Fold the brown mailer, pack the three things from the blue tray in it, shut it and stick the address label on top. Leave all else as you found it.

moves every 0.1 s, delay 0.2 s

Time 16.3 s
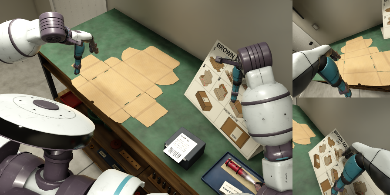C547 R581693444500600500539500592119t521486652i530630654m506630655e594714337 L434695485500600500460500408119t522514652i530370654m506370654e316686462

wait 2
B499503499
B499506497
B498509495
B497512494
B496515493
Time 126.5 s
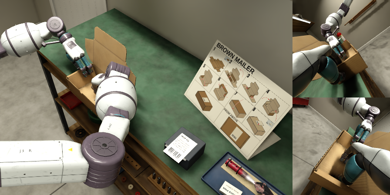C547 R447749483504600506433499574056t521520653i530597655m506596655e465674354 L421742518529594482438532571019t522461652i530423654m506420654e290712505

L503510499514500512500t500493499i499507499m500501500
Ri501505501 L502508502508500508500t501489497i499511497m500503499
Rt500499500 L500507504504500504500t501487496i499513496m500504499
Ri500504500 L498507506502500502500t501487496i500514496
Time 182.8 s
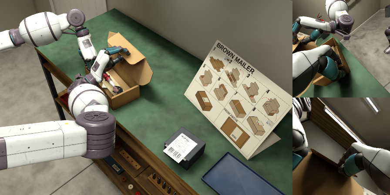C547 R472705506582517555514401509000t521550653i531570655m505571657e458674376 L427741522500600500445500583005t522454653i530430654m506429654e313698510

Lm501506497
R497498499497500504500
R490484495493500511500e510483486
R487471492489500518500e515472480
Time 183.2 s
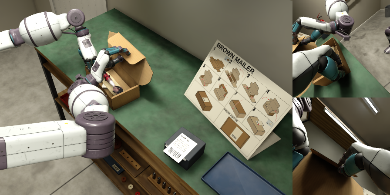C547 R471705506582517555514401509000t521550653i530570655m504571657e458674376 L427741522500600500445500583005t522454653i530429654m506429654e313698510

R488465493486500521500e515467480
R491473495487499518500t501510497i499495498m501495498e511473485 Lt500492497i500505498m500503498
R495485498493499510500t500501500i500499500m500501500 Lt500499500i500501500m500501500
Rt500499500i500501500 Lt500501500i500499500m500499500
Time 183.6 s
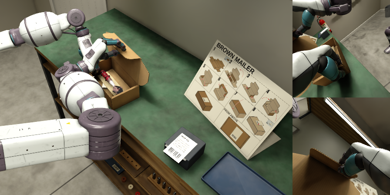C547 R466694503574544550537410525000t521551653i530569655m505569657e463665370 L427741523500600500445500583005t522454653i530430654m506429654e313698510

Rt500499500m500501500
Rt500498500i500501500m500501500 Lt500500499i500499500m500498500
Ri500501500m500502500 Lt500500499i500499500
Rt500495500i500505500m500505500 Lt500504500i500495500m500496500
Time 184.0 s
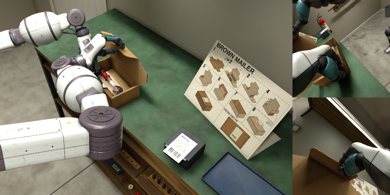C547 R465692503572550549541413528001t521549653i530571655m505571657e464661367 L427741523500600500445500583008t522457653i530428654m506428654e313698510

Rt500492500i500507500m500507499 Lt500509500i500491500m500492500
Rt500490500i500509499m501507498 Lt500511500i500490500m500491500
Ri500505499 Lt500507500i500494500
Ri500501500m501502499
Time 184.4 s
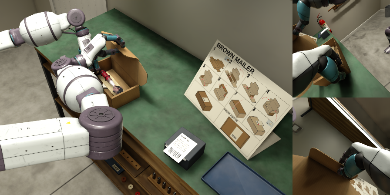C547 R465692503572550549541413528013t521543653i530576655m505577656e464661368 L428741523500600500445500583020t522462653i530421654m506422654e313698510

hold
Rt501499500
Rm500499500
hold
hold
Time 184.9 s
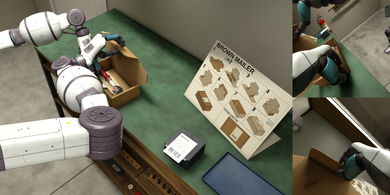C547 R465692503572550549541413528021t521537653i530579655m506579655e464661368 L428741523500600500445500583030t522467653i530417654m506417654e313698510

R495494496500500501500 L500491500
R484482488499500502500 L500473500
R482475478500498508500t500497500i500502500m500503500e507487481 L500459503498497500500
R491479467502494518500t500495500i500504500m500505500e513487456 L498458507494491502500
R504488460505490526500t500496500e514490433 L497466513489484503500
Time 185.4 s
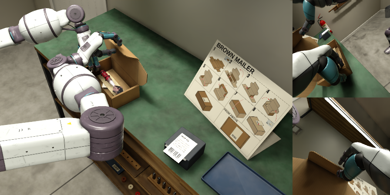C547 R461688499570552549543415529021t522537653i530579655m506579655e465660366 L428734523500600500444500583030t522467653i530417654m506417654e313696511

R514496458506488530500e511493419 L497477519485479505500
R520499459507487532500e506491413 L497483524483475505500
R522504459506486533500e500490411 L495487525482474505500
R526509459504485532500e493489416 L493488525482474505500
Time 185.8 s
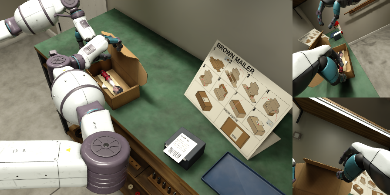C547 R462684483539569561568434532030t521533653i530583655m506583655e470655341 L426720529497598482425510565030t522467653i530417654m506417654e312691513

R534516460502485530500e489484427 L493486524483475504500
R538520464500486527500e489482445 L494489520485478504500
R530516475500490520500e493484467 L496495514490484503500
R521510485500494513500 L498496510494490502500
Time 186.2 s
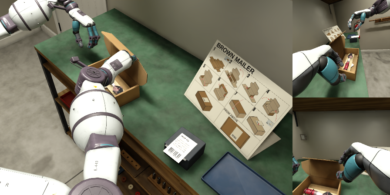C547 R472690467493574567582467546030t521533653i530583655m506584655e468650308 L424713538502590456406516530030t522467653i530417654m506417654e308692515

R515509490499495509500 L499497507495493501500
R514508490499495508500 L498496507495493501500
R514509488499496508500 L498497506495493501500
R513509488499496508500 L498497506496493501500e492499502
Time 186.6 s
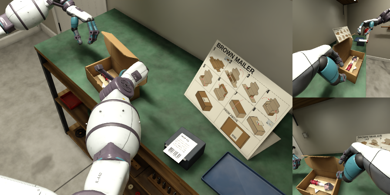C547 R479694461472570565582483554030t521533653i530583655m506584655e466645298 L423711542506585448402515513030t522467653i530417654m506417654e304693515

R513508490499496508500 L498497506496493501500
R515508495500497507500 L497497507495493502500
R516510500501498507500e503491510 L498498507494492502500
R516511504502499507500e503508508 L498497507494492501500
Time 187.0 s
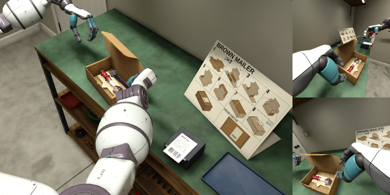C547 R485697456460567563580492559030t521533653i530583655m506584655e466637297 L422709544510581443401514502030t522467653i530417654m506417654e301692516

R516511505502500506500e502521506 L498496507495492501500
R516510504503500506500e501527504 L498494507495492501500
R516509503503499506500e500528504 L498494507495492502500
R518514512504501506500e501533511 L496496509492488503500
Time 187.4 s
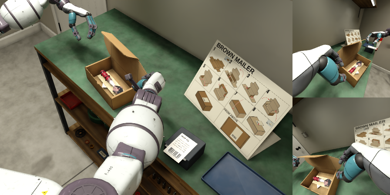C547 R491702458453561564580498561030t521533653i530583655m506584655e467639301 L422708547516577438401511489030t522467653i530417654m506417654e298693516

R526516532509506506500e503540527 L495490517487481503500
R524519536509507505500e502540531 L502494521484477502500
R513512522506505503500e500523517 L520502522483478499500
Re500505504 L538508517485482495500
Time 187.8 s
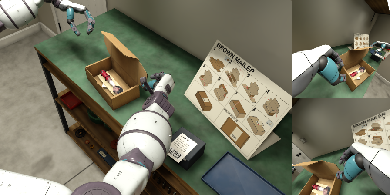C547 R500707466450550570582501558030t521533653i530583655m506584655e468653307 L420704552527567431406503466030t522467653i530417654m506417654e293694516

L549517511488486493500
L544515506492491493500
L524508503496495496500
L507503502
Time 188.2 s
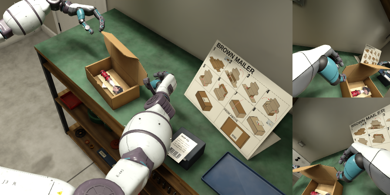C547 R502708470451547574583500555030t521533653i530583655m506584655e468659312 L437708559548549427417499445030t522467653i530417654m506417654e301698513

hold
L499499499501500500500
hold
hold
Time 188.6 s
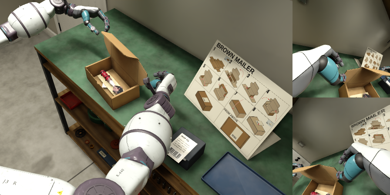C547 R502708470451547574583500555030t521533653i530583655m506584655e468659311 L441709560551547428418500443030t522467653i530417654m506417654e306699511

R501500499 L502500499
R501498499 L501499499
L500499499
hold
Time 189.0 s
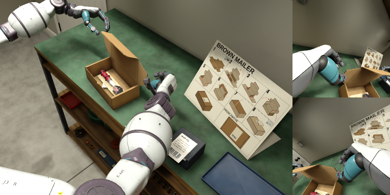C547 R503708470451547574583500555030t521533653i530583655m506584655e468659311 L441709559550547428418500443030t522467653i530417654m506417654e306699511

hold
hold
Re499504500
Re498510499
R499500500e497514498
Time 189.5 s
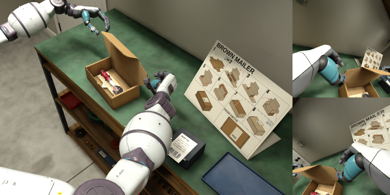C547 R503708470451547574583500555030t521533653i530583655m506584655e468659311 L441709559550547428418500443030t522467653i530417654m506417654e306699511

Re496517498
Re496518498
Re495520498
Re494522499
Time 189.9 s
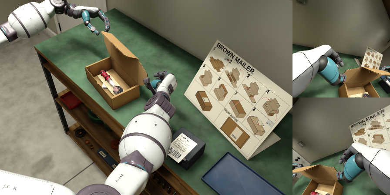C547 R502708470451547574583500555030t521533653i530583655m506584655e467664310 L441709559550547428418500443030t522467653i530417654m506417654e306699511

R500499501e494522500
Re493523501
Re493524501
Re492524501
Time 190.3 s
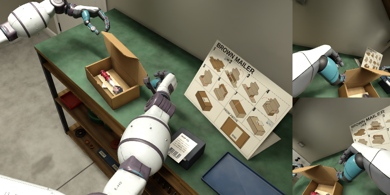C547 R503708469451547574583500555030t521533653i530583655m506584655e464672310 L441708559551547428418500443030t522467653i530417654m506417654e306699511

R499501500e491526503
Re492522503
hold
hold
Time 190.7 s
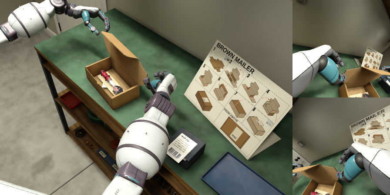C547 R503708469451547574583500555030t521533653i530583655m506584655e461683310 L441709559550547428418500443030t522467653i530417654m506417654e306699511

hold
hold
hold
R494500508 L505500492
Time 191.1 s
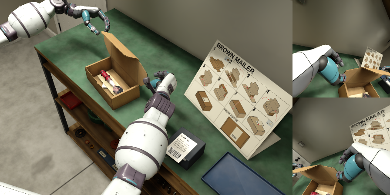C547 R503708469451547574583500555030t521533653i530583655m506584655e460685310 L441708559550547428418500443030t522467653i530417654m506417654e306699511

R488500516 L510500484500501500500
R485500521 L513501481
R486499520 L513500482
R486499519 L512500481500501500500
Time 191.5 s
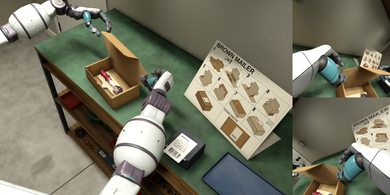C547 R499708474451547574583500555030t521533653i530583655m506584655e460686313 L444708555550547427418500443030t522467653i530417654m506417654e307700510

R487500518t500503500i500497500m500497500 L511500482t500499500m500501500e501503498
R492500511t500506500i500493500m500494500 L507500489t500495500i500503500m500504500e500501499
Rt500506500
Rt500505500i500493500m500494500 Li500503500m500504500
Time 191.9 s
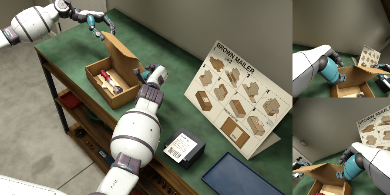C547 R493708482451547574583500555027t522534653i530581655m506582655e461687318 L449709547549548427417500444029t522467653i530417654m506418654e308702509

Rt500504500i500493500m500494500 Lt500497500i500503500m500504500
Rt500504500i500493500m500494500 Li500503500m500504500
Rt500504500i500493499m500494499 Lt500497500i500503500m500504500
Rt500505500m500494499 Lt499497500i500503500m500504500
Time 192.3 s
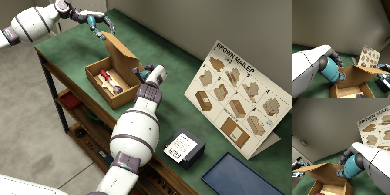C547 R493708482451547574583500555012t522540653i530572655m506574655e461687319 L449708547549547427417500444019t522462653i530422654m506423654e308702509

Rt500505500i499499500m500494500 Li500503500m500504500
Rt499505500i499500500m500495500 Lt500497500i500503500m500504500
Rt499505500 Lt500497500i500504500m500504500
Rt500504499i500496499 Lt500497500m500504500
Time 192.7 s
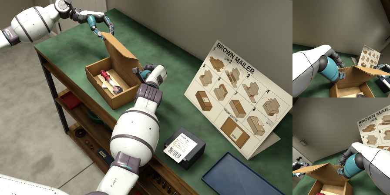C547 R493708482451547574583500555002t522546653i530569655m506567655e461687319 L449708547549547427417500444012t521459653i530425654m506428654e308702509

Rt501512495i500490496m500496497 Lt500497500i500504500m500504500
Rt502520492i500485494m501493496 Lt500497500i500504500m500504500
Rt503522491i499484494m501492496 Lt500497500i500504500m500503500
Lt500496500i500504500
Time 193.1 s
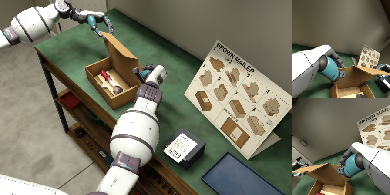C547 R493708482451547574583500555000t522548653i530567654m506566654e461687319 L449708547549547427417500444004t522455653i530429654m506433654e308702509

Lt500501500i500504500m500499500
Lt500496499i500502499m500502499
Rt503522491 Lt501487496i499507497m500505498
Lt502478492i499511495m500508497
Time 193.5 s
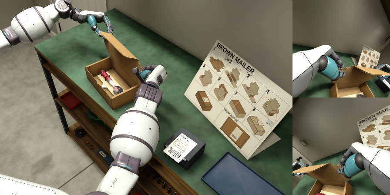C547 R493708482451547574583500555000t522548653i529566655m506565654e461687319 L449708547549547427417500444001t521455653i530433655m506433655e308702509

Lt503478491i499513494m500507496
Lt503478491i500514494m501508496
hold
Lt502479492
R499500499500501500500 L499500499500499500500
R495501498499505500500 L496500497500495500500
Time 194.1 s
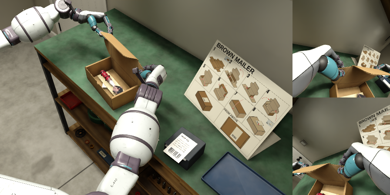C547 R493708482451547574583500555000t522548653i529566655m506565654e461687319 L449709547549547427417500444000t522452652i531434654m506435654e308702509

R490501496499509500500 L493500494500490500500
R486500495500512500500 L490500491500487500500
R485500496500513500500 L490500490500487499500
R484501498500516500500 L491500488500485499500
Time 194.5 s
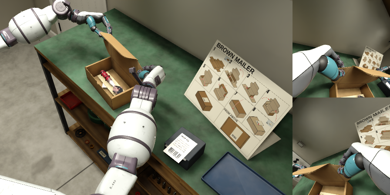C547 R492708481457547577587500549000t521548653i529566655m506566654e460687316 L448709546554548431422500438000t522452652i531434654m507434654e302705508

R483501499501519500500 L491501485500482500500
R480501499501520500500 L492501481499480499500
R479501502501520500500 L494501478499480499500
R479502505501520500500 L497502477500480499500
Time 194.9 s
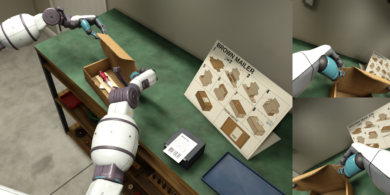C547 R487708479476548585596500527000t521549652i529566654m506567655e452702314 L444709544569548446438500421000t521452652i531434654m507434654e286709507

R478502508500521500500 L500502477500479499500
R478503509500523500500 L502503476500478499500e516543458
R478503511500525500500e468534549 L503504476500477500500e526543452
R479504513500525500500e468529555 L505504475500475500500e535541446
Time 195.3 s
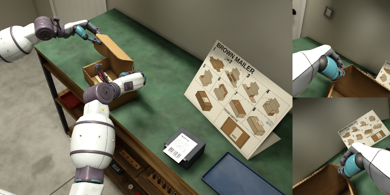C547 R481708478503547588600500497000t521549652i528567655m506566654e439720323 L440709538583548470466500406000t522452653i531432654m507435654e281722497

R479506512500522500500e469523551 L504507474500477500500
R477511508500517500500e473518537 L501511474500483500500
R476516503500509500500e480514518 L496517476499491500500
R477522498499501501500e486511497 L492522480499499501500
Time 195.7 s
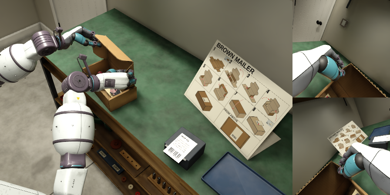C547 R476709479535547581592500461000t522548653i528569655m506566654e426732342 L439709532588547503503501400000t523452653i531431655m507434654e293738477

R482526494499494502500e493508480 L490527485499506502500
R488528493499489502500e500503466 L491529491499512502500
R492525495498488502500 L495527494498512502500
R496514501499492502500 L501516496498508501500
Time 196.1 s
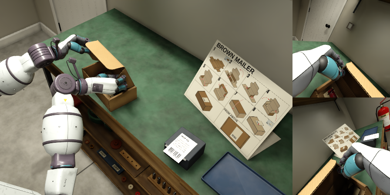C547 R468714476542545579589499454000t524549652i529571656m506567655e420737341 L433715526588546510511501401000t523452652i532429655m507433655e289744467

R499508503
L505508498
hold
R499507504500497501500 L505509498499503501500
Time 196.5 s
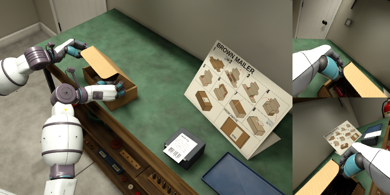C547 R465719473535546582592499461001t524547653i529571656m506567655e420737333 L430720524589545503503501400002t523453653i532429655m507433655e281744469

R498509504501497499500 L505511497501503499500
R497512504502497497500 L504513496502504497500
R497513504503496496500 L504514496502504496500
R497513504503496496500 L505514497502503496500
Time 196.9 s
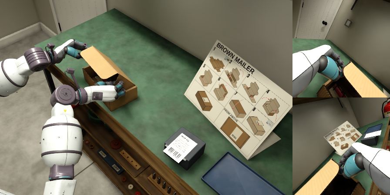C547 R465720473536544582592497461001t524547653i529571656m506567655e420738333 L430720524590544504503503400002t523453653i532429655m507433655e280745467

R498513505503497497500 L505514497502503496500
R498512505502497498500 L506513497502503497500
hold
hold
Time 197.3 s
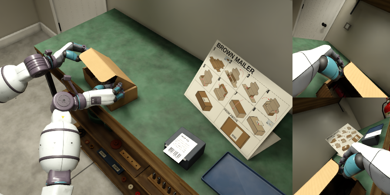C547 R464722473540536584591492460001t524547653i529571656m506567655e416740330 L429722524593536506503508400002t524453653i532429655m507433655e278748461

hold
R500505505t500512496i500490497m500496498 L505507497
R500503503t500501500i500499500m500499500 L503506497
R500502502t500499500i500501500m500501500
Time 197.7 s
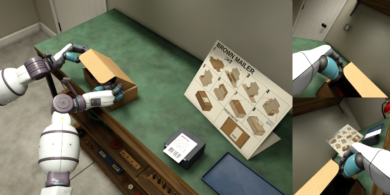C547 R464723473541535585591491460001t524547653i529571656m506567655e416740329 L429723524594534507504510401002t524453653i532429655m507433655e277749459

R501501501
R501500501t500500499i500500499m500502500 L503505497
Ri500500499m500502500e505496497
Rt500496500i500504500m500505500
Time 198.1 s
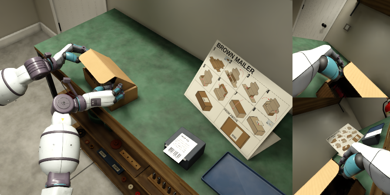C547 R464723473539535585592491462005t524545653i529573656m506568655e416740328 L429723524594534506503509401002t524453653i532429655m507433655e277749459

Rt499490500i500508499m500509500
Rt498488500i501510498m500511499
R499501500t498493500i502508497 L502505499499503502500
R492501494t498498501m500504500
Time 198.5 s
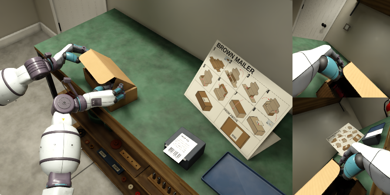C547 R464723473538536585592492463014t524541653i529578656m506573655e417739327 L429723523594534506503509400001t524453653i532430655m507433655e277749459

R485500486t499501500i501499500
R485497477i500496501e496500477
R491494470t500501500e501496471
R500490463e506491463 Lt501477491i498515494m500507497
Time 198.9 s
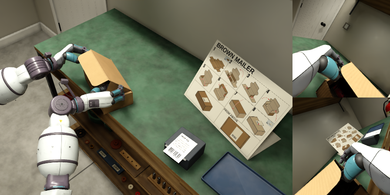C547 R461723470537536586593492463028t521534653i530585653m506581655e416740325 L430723523594535504501509400000t523453653i531431655m507435654e276748460

R508484459497499500500t499502499i500502500m500503499e513484459
R509471466489495498500t498499499i500507501m500506500e529472468
R506460480479491496500t499494500i500508501m500508500e544462486
R504455494472489495500e552457505
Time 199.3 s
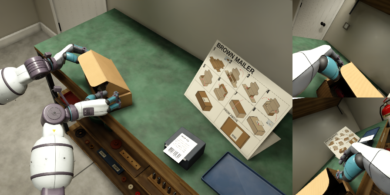C547 R459718455537537585593491464028t522533654i530581654m506582655e418736310 L430723523594535504501509400000t524453653i531432654m506436654e276748460

R502455503469487495500t500497500e552455521
R499459513469486494500e547458535
R496467524470486493500e541462547
R492480541471485493500e531468560
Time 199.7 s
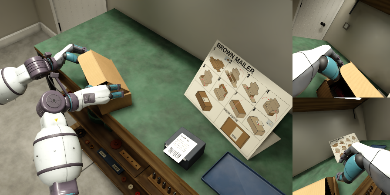C547 R460701450529563572595475484041t521528654i530589655m506589655e438719311 L430723523594535504501509400000t523453653i531432654m506436654e276748460

R489492555473484492500e522474568
R487500562476484492500e514477569
R487504564478484492500e508478568
R487503564479485492500e503475567
